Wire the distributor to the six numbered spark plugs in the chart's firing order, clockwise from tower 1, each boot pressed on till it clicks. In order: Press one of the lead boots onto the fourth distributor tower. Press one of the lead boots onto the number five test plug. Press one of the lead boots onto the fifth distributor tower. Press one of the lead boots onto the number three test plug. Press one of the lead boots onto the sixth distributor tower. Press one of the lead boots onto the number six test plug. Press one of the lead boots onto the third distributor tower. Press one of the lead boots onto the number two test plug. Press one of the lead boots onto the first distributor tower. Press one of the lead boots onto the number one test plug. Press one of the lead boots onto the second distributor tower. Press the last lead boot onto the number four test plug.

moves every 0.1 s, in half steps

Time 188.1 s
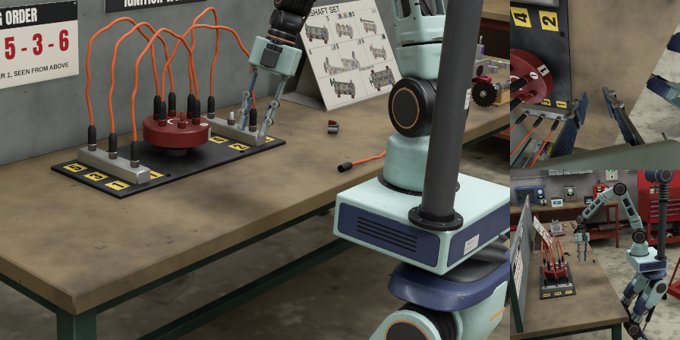C520 R511635683473594480592519466036e567516636

R598514543467514508500
R600516542467514508500
R600518542468514507500
R600518542468512507500e537542583
R600518542467512508500
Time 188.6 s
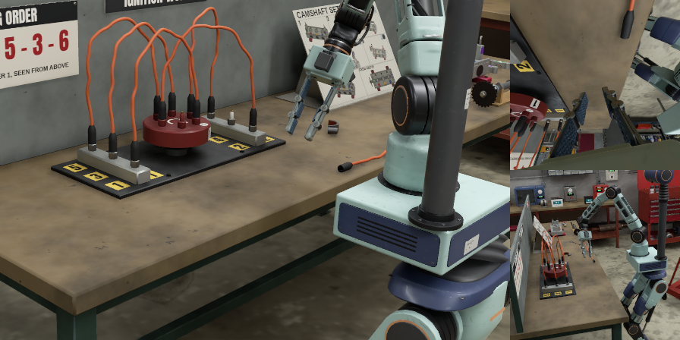C520 R535639693463583459586514451036e575524656

R598518541468514507500
R596520538468514507500
R587524534470512508500
R578530532471512507500
R555534523476510506500
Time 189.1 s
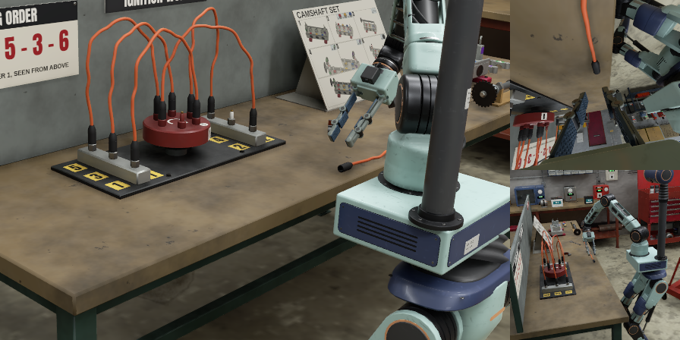C520 R562646704450563441578504437036e587543677

R532538514483508505500
R514530506490504501500
R504512502
R500502500500500500500
hold
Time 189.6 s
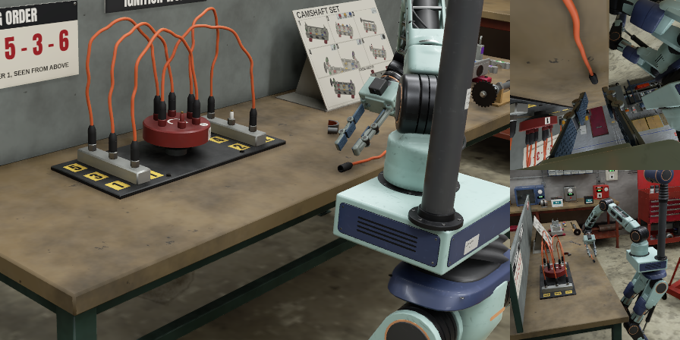C520 R565651705447558439576501435036e591552683

hold
R500514494501500499490
R500528492
R499536490
R498536491
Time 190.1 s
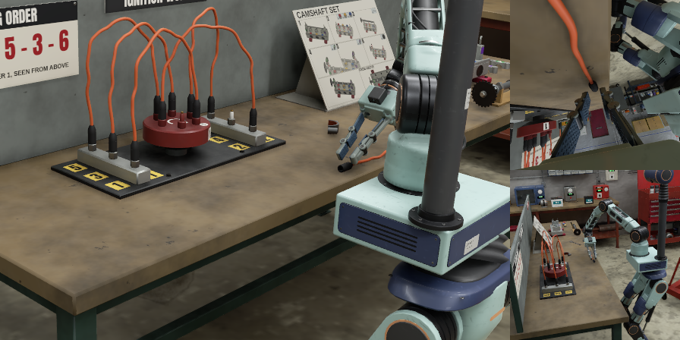C520 R565657703447559439576501435026e591554684

R497526494
R497514497
hold
R500502500
R500500500500502500474
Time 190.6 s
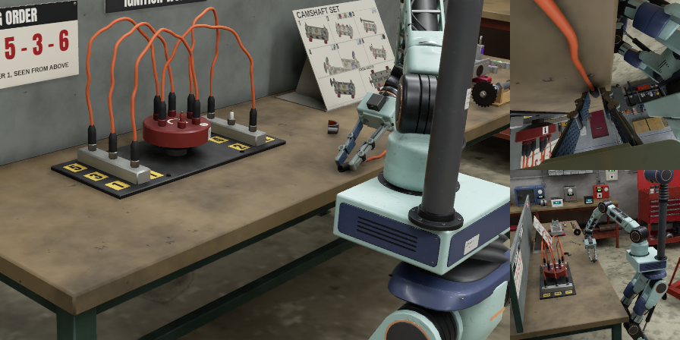C520 R564660703447559439576501435026e591555685

hold
R500502500
hold
hold
hold
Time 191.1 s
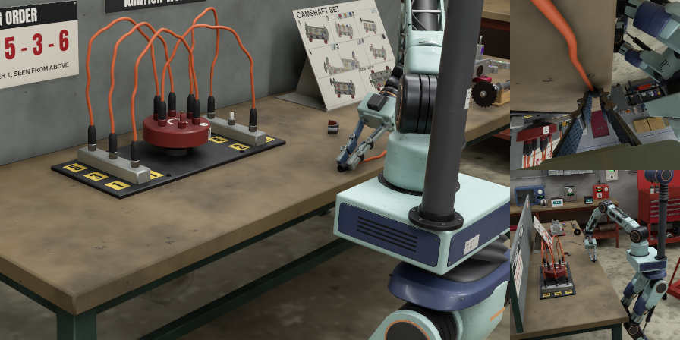C520 R564660703447559439575501434017e591555685

hold
hold
R500486500506500495500
R497470497515498489500
R488454495521498484500
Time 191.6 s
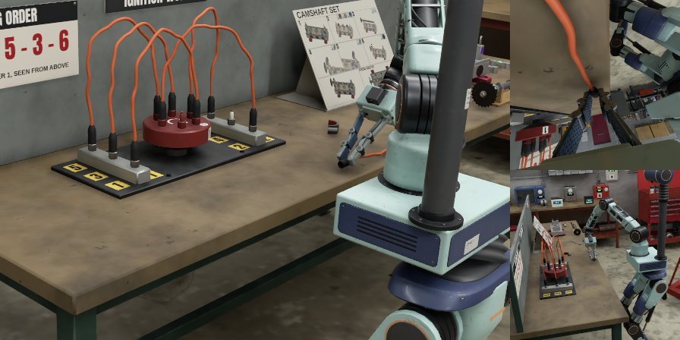C520 R564657703449564442576501435016e589550682

R475446496525498480500
R456446496527496479500
R437448495528494477500
R421452493528494477500
R414454494528494477500
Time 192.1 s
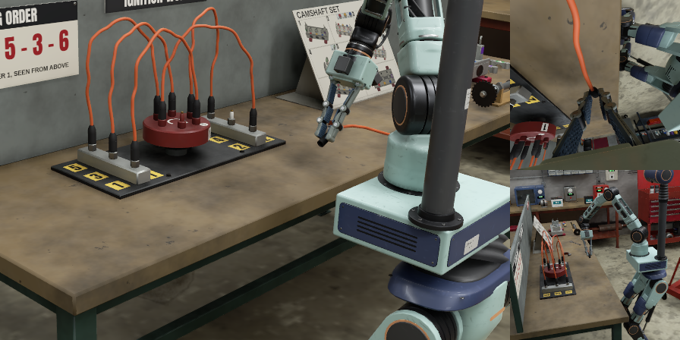C520 R548642701468587462579502438016e576528661

R412456495529494479500
R410458495529494479500
R413458493529494479500
R410458492531494480500
R413460493531494480500
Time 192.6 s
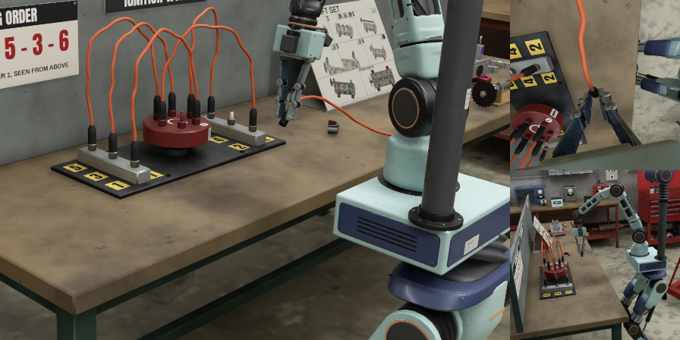C520 R526631699487598484582502443016e566518641

R414462494531492480500
R415466493529488482500
R421476490529486485500
R427484488529482487500
R430492482527478489500
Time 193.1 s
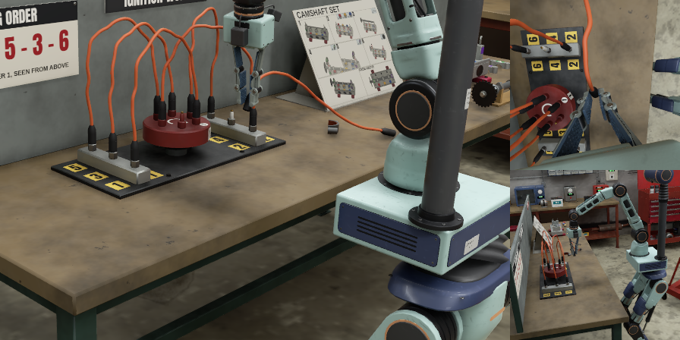C520 R502623696504599514589503455016e557517631

R433496482526476490500
R434498484526474490500
R436498485527474492500
R436498485526474493500
R438498485526474493500
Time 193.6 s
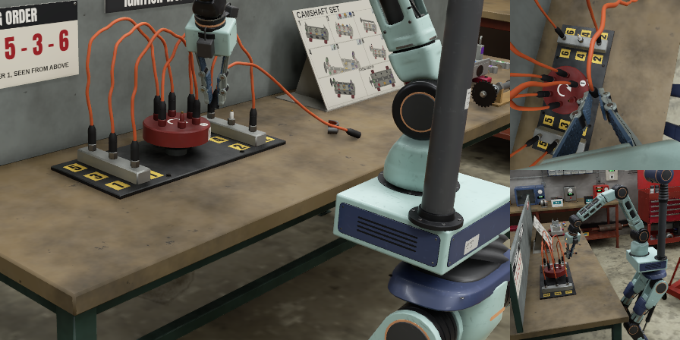C520 R484623692506592538598503478016e549519625

R445500490524472494500
R456500496520470495500
R466502504514468498500
R471504510511466501500
R474504513511464501500
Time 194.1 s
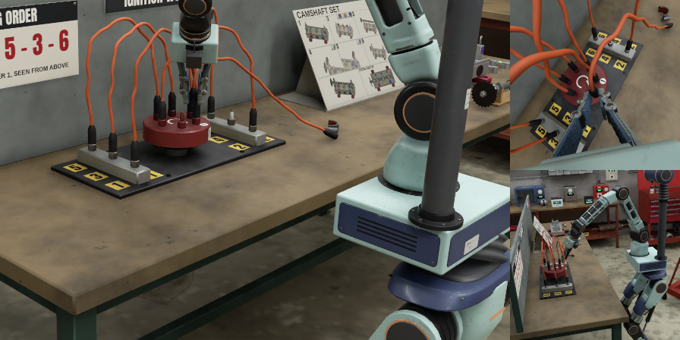C520 R474623692494585553600501508016e545520622

R477504513511464501500
R479504513510468502500
R484502512507474502500
R488502508506480500500
R494500503503490500500
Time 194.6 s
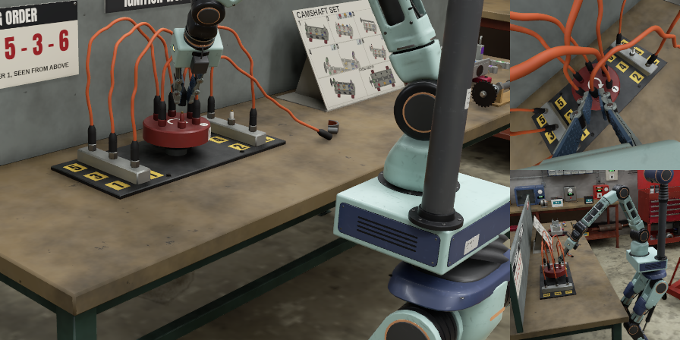C520 R469624695480581556595500533016e547519622

hold
hold
hold
hold
hold
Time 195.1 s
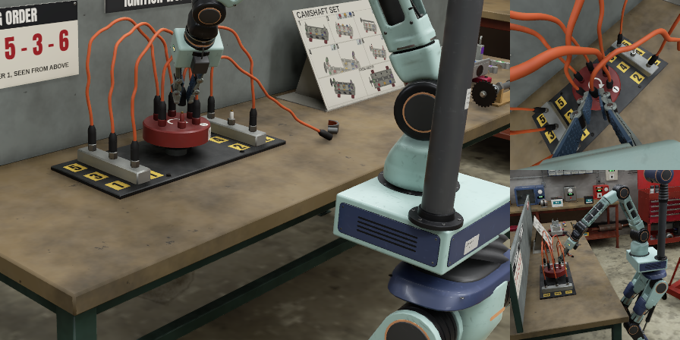C520 R469624695480581556595501533016e547519622

R500506500
R500514500
R500520500
R501522499
R503522500
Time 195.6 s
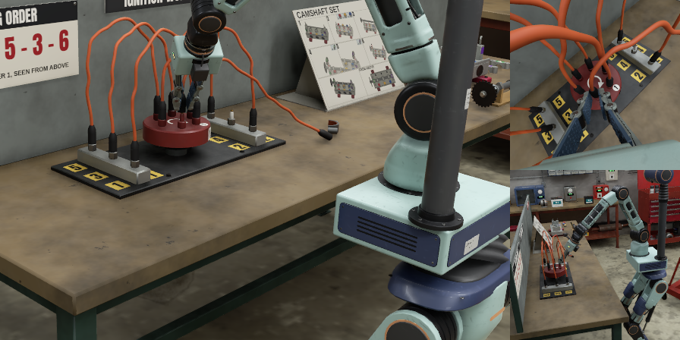C520 R469628695480581556595501533016e545520622

R501520501
R500520500
R500520500e491506508
R501526499
R500528500
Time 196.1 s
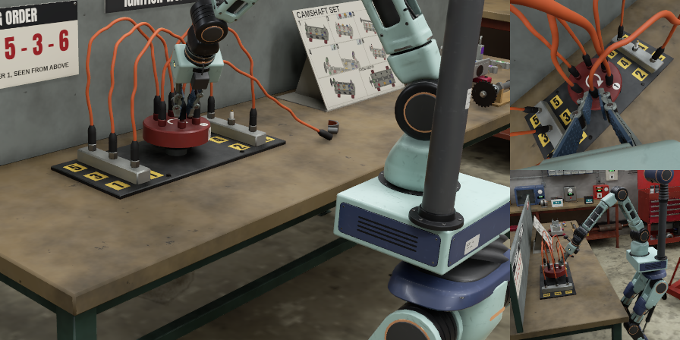C520 R469632695479580557595501533016e543521623

R500528500
R500532500
R500532500
hold
hold
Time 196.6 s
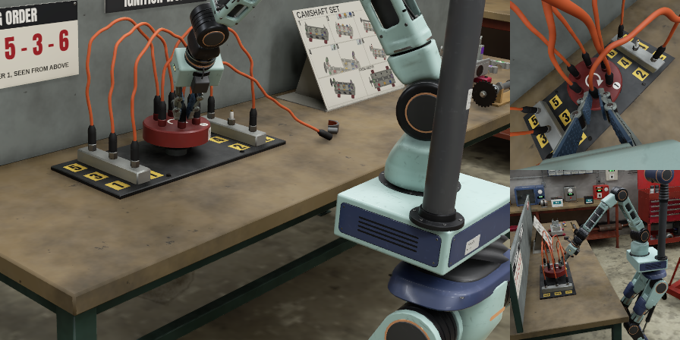C520 R469633695479579558595501533016e542522622

R500512500
R500502500
R500498500
R500496500
hold
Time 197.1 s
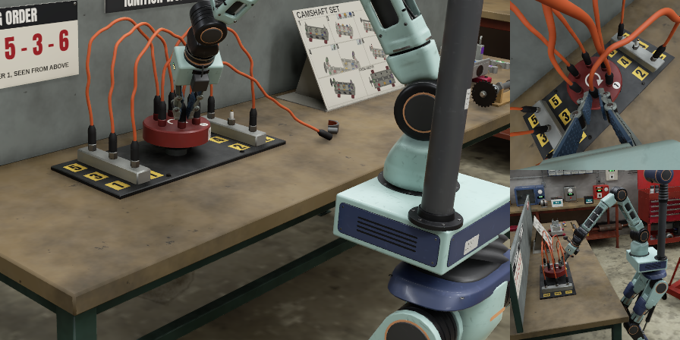C520 R469633695480581556595501533016e543521623

hold
R500496500500500500511
hold
hold
R500502500
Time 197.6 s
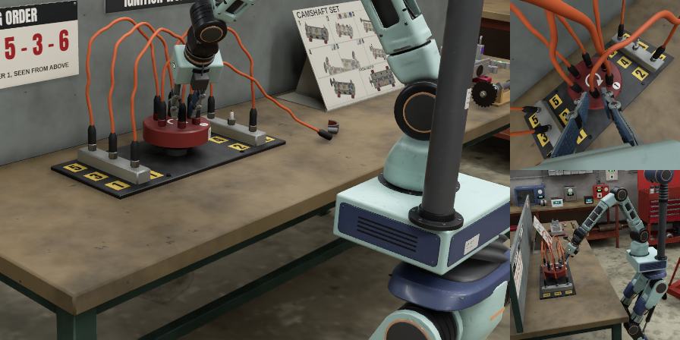C520 R469633695480581556595501533028e543521623

R505496493500498497500
R512484481499494496500
R524474473496488493508
R541470474494482487500
R559476485492478483500
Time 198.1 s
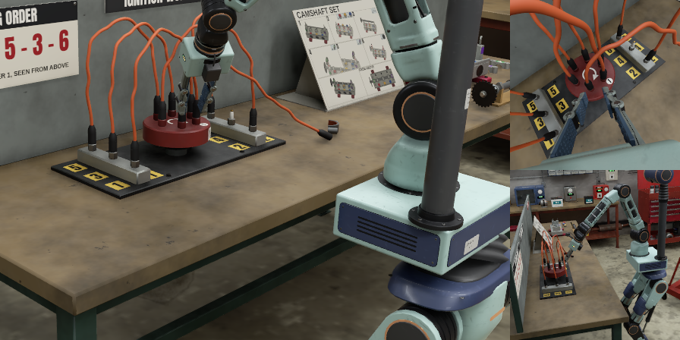C520 R476627690481584551590495543036e551517622

R575482500491474478500
R583488511490472477500
R585492517490472477500
R585494517490472477500
R587494519491470475500
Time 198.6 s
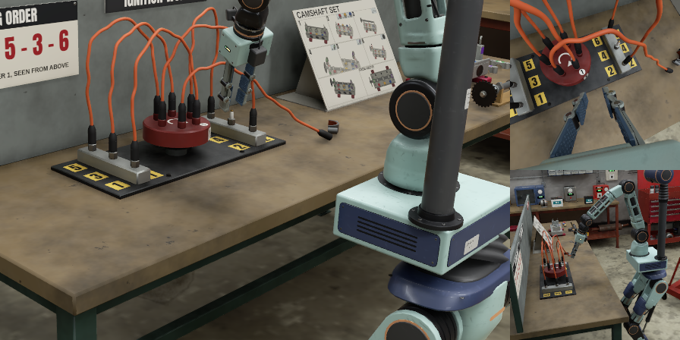C520 R496624693486590541576483563036e566513622

R585494520490470477500
R581496524490470477500
R578500532491470475500
R573504542491470475500
R571510552490470474500
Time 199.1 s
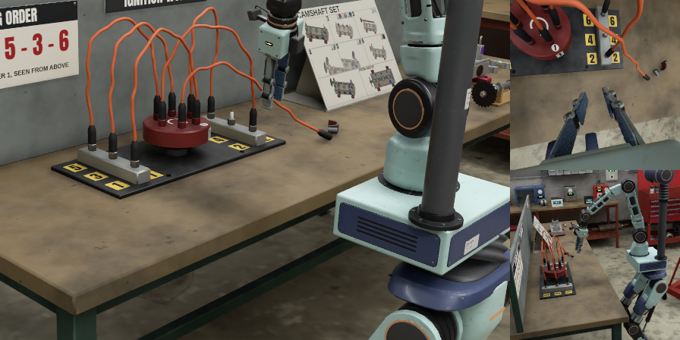C520 R520624702497596529547476585036e571512623

R565514557491472475500
R563516561491470475500
R563514561490470477500
R562514560491470478500
R563516561493470477500
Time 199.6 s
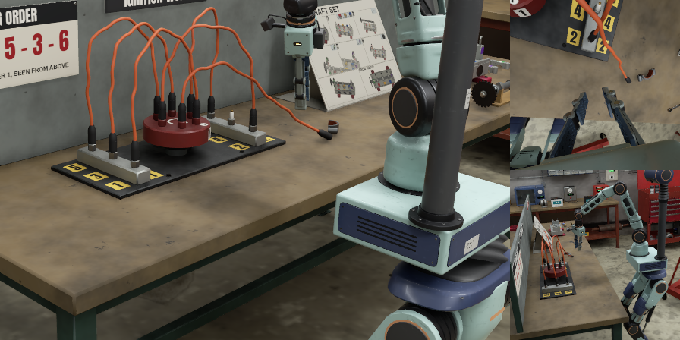C520 R537628718511597521517478596036e568516636

R562516560493470477500
R561516561491470475500
R556518562493472477500
R550522565493472477500
R536528567493470477500
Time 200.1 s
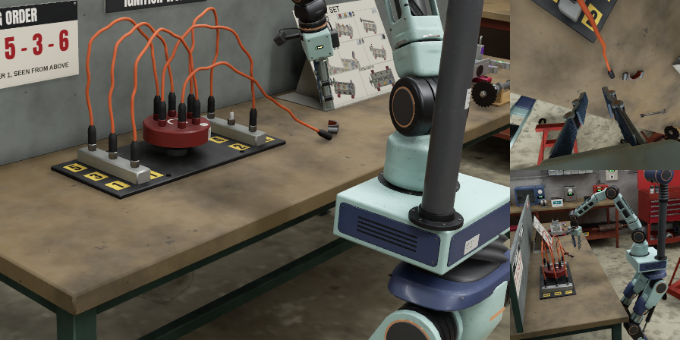C520 R553633735526595518486486598036e566523651

R523536571493470477500
R511542569493472477500
R504548561493474480500
R496548547495476483500
R493544531496482487500
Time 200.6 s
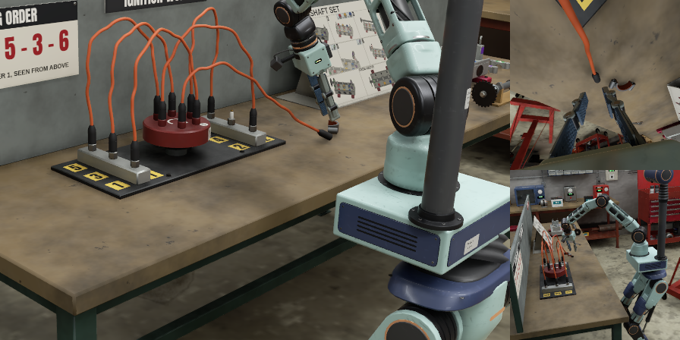C520 R555646751539590518461499592036e559538668

R491530517498488491500
R495512507
hold
R499500499
hold
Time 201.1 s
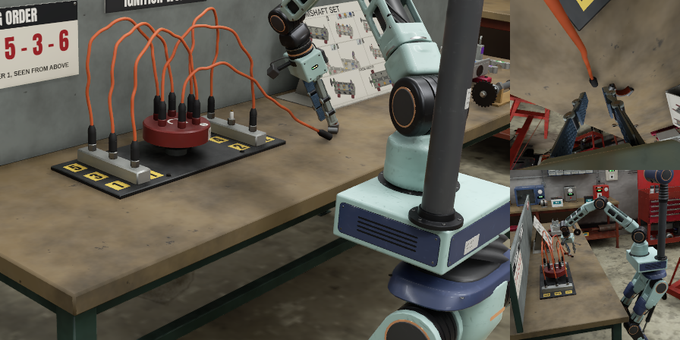C520 R554648752541589519458500591036e557542670

R500500500
R500502500500500500490
R499510501501500501500
R496520501500500503500
R496528501498500504500
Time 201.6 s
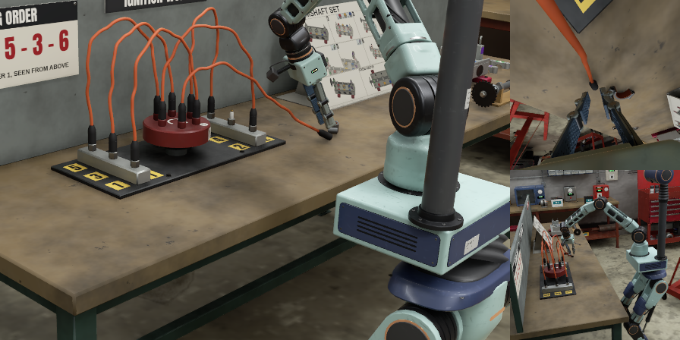C520 R553651753540590519458500591026e556542671

R497532503498500504500
R499530501
R500524500
R501516499
R503510500
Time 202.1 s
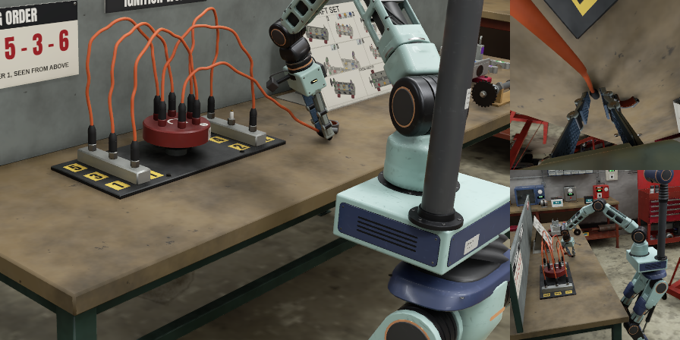C520 R553658753539590519458500591026e556545673

hold
hold
R500500500500500503474
hold
R500500500500500500500
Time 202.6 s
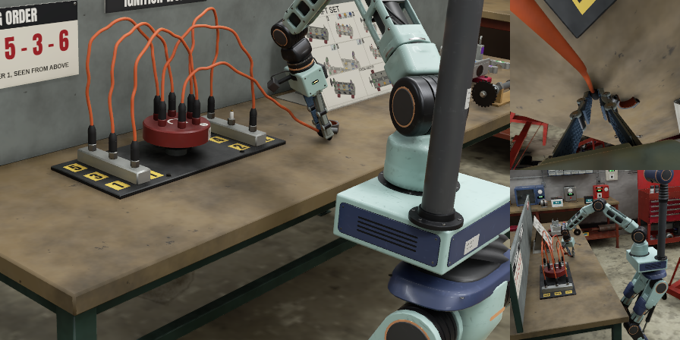C520 R554658753538591519458499591017e557545673

hold
hold
hold
hold
hold
R500480500497500506500
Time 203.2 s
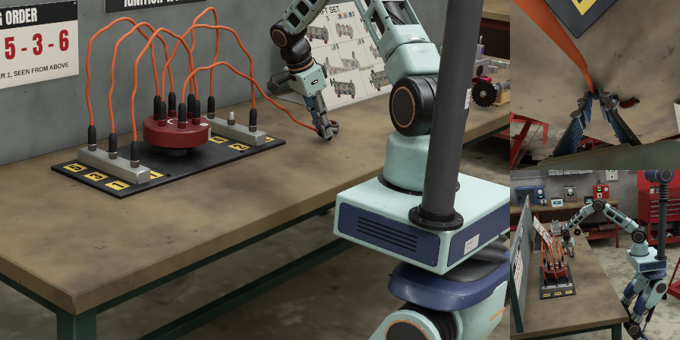C520 R553658753538591519458499591016e556546673

R497460500494502514500
R487446501490502522500
R473444500487502528500
R455452498486502532500
R441464497485502535500
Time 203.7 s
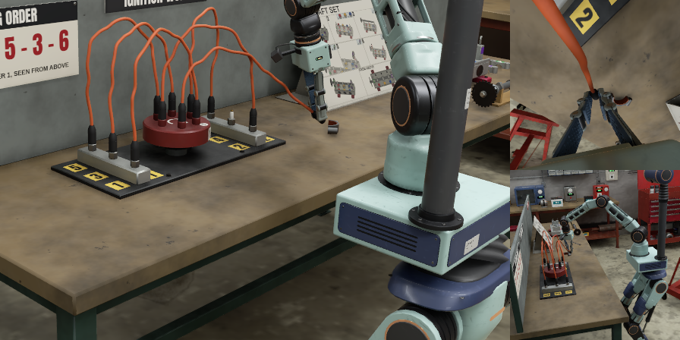C520 R548645753518598510459499591016e567541673

R431472498484502536500
R427476496484502536500
R427478496484502536500
R427478496484502536500
R428480498484502536500
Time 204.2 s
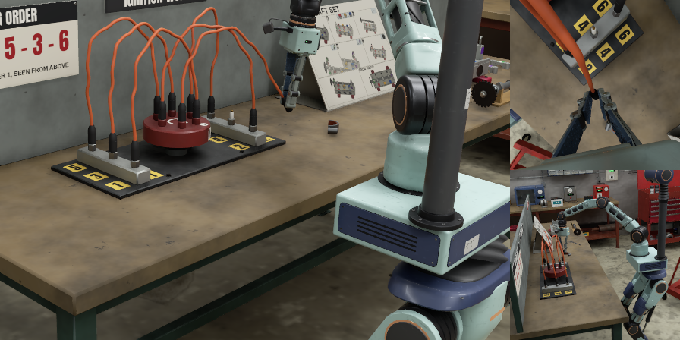C520 R528638752485599495461499592016e573545678

R427480496487502536500
R425482495487502536500
R425484492484502536500
R426494489485502535500
R427502485487502533500
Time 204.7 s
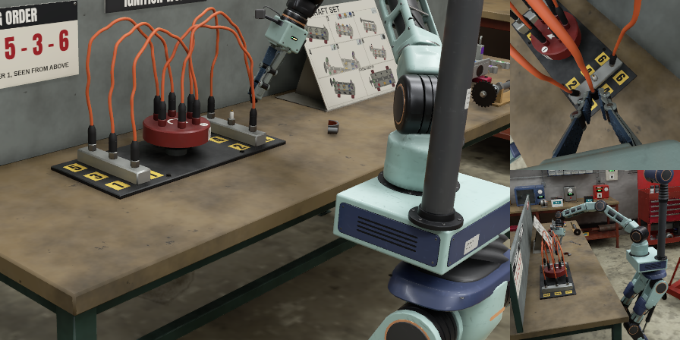C520 R508634750454587483463499593016e576554684

R440508481489502526500
R457508485492500518500
R475506490495500510500
hold
hold
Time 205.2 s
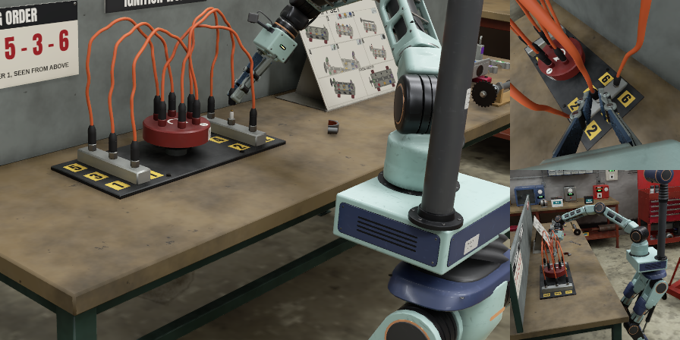C520 R498635747442579478464500593016e578559687

hold
R500508500
R500516500
R500520500
R500520500
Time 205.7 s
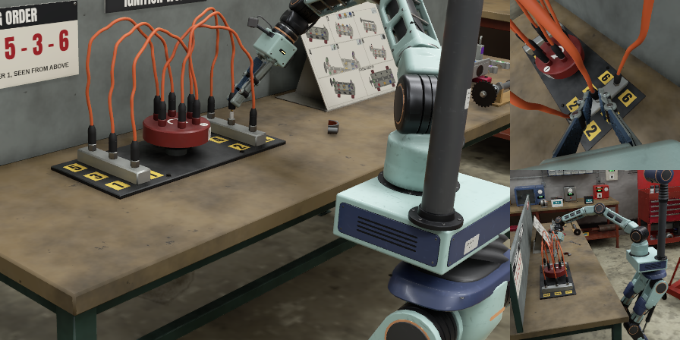C520 R498638747442579478464500593016e578560688

R500520500
R500520500
R500520500
R500522500
R500528500
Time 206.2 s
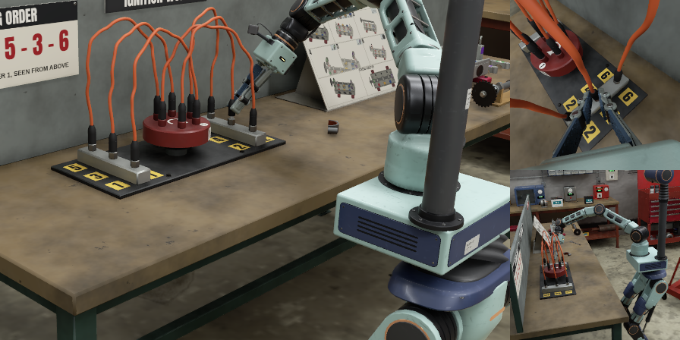C520 R498643747442578478464499593016e578562689

R500530500
R500530500
R500534500500500497500
hold
hold
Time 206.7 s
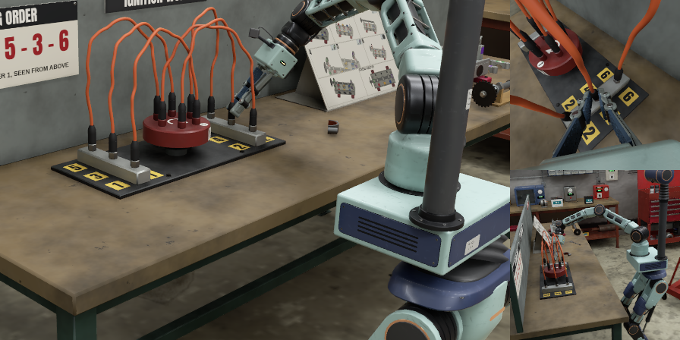C520 R498644747441577478464498593016e578563689

R500526500
hold
R500524500
R500514500
R500502500
R500500500
R500498500
